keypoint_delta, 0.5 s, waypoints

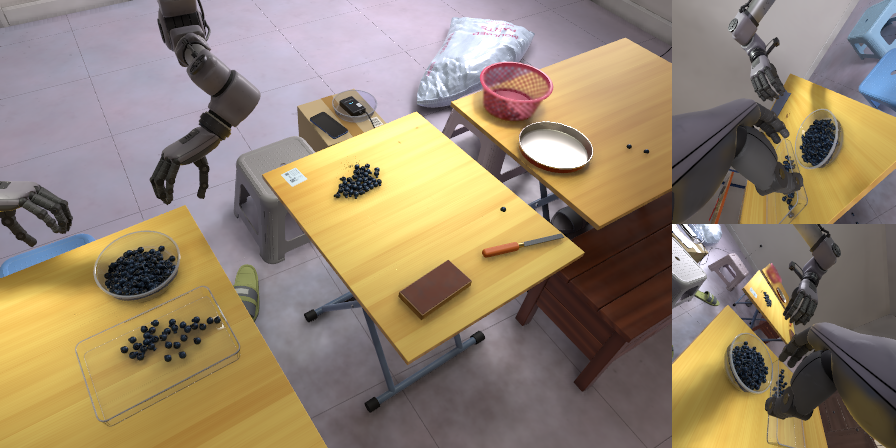R -535 750 635, 38 88 -28, 89 -27 37, 55, tips 15 12 124, 24 81 125, 5 82 125, -14 82 121, -35 82 110. L -301 749 734, -7 88 -47, 89 27 38, 55, tips 15 -12 124, 24 -81 126, 5 -82 126, -14 -83 121, -36 -83 110. Base. Camera 905, 1 75 66, 100 -1 0

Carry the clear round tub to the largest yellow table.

done
